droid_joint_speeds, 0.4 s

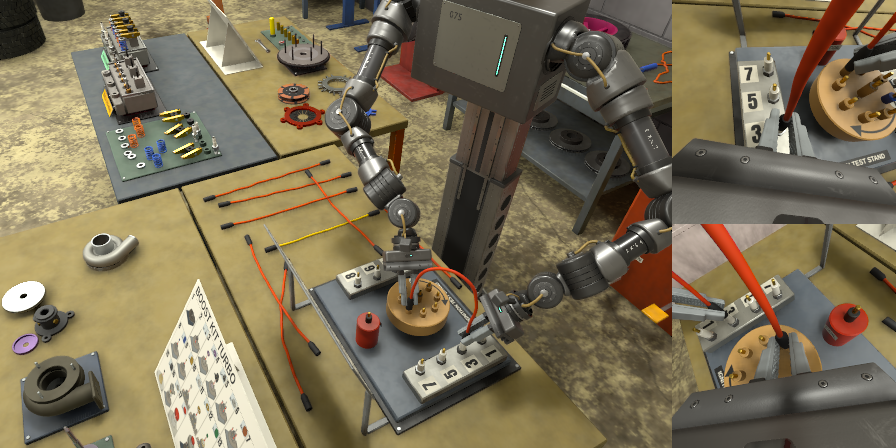R joints 51 -5 -88 65 -19 -35 70, 547 194 937, 46 54 -70, 76 -65 0, 15. L joints 20 56 -51 93 -22 -9 51, 522 343 915, 57 -44 -69, -62 -78 -1, 15. Torso joints 932. Base. Camera 1221 587 1876, -53 -51 -68, -70 71 2

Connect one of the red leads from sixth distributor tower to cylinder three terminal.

[-0.01, 0.00, -0.01, 0.01, 0.03, -0.02, 0.00, 0.73, 0.00, 0.00, 0.00, 0.01, 0.00, -0.02, 0.01, 0.74, 0.001, 0.000, 0.000, 0.000]
